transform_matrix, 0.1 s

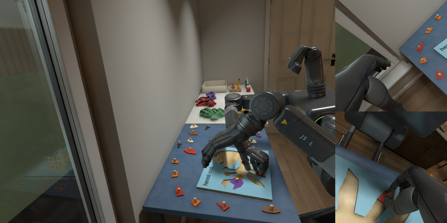R 278 73 28, -5 3 -100, -96 28 5, 2, tips 15 35 124, 16 59 125, 7 45 63, -10 43 56, -22 42 51. L 420 420 282, 0 0 -100, -98 19 0, 96, tips 15 12 123, 21 -106 124, 4 -106 125, -13 -107 122, -28 -104 102. Base. Camera 407 981 639, 29 -91 -30, -96 -27 -11
right matrix: -0.277 -0.960 -0.046 0.278 -0.961 0.276 0.025 0.073 -0.012 0.051 -0.999 0.028; gripper: 0.002; thumb: 0.015 0.035 0.124; index: 0.016 0.059 0.125; middle: 0.007 0.045 0.063; ring: -0.010 0.043 0.056; little: -0.022 0.042 0.051
left matrix: -0.194 -0.981 0.000 0.420 -0.981 0.194 0.001 0.420 -0.001 0.001 -1.000 0.282; gripper: 0.096; thumb: 0.015 0.012 0.123; index: 0.021 -0.106 0.124; middle: 0.004 -0.106 0.125; ring: -0.013 -0.107 0.122; little: -0.028 -0.104 0.102
base: 0.000 0.000 0.000

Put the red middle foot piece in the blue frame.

right matrix: -0.277 -0.960 -0.045 0.278 -0.961 0.276 0.026 0.073 -0.012 0.051 -0.999 0.032; gripper: 0.005; thumb: 0.015 0.033 0.124; index: 0.015 0.061 0.125; little: -0.021 0.041 0.051
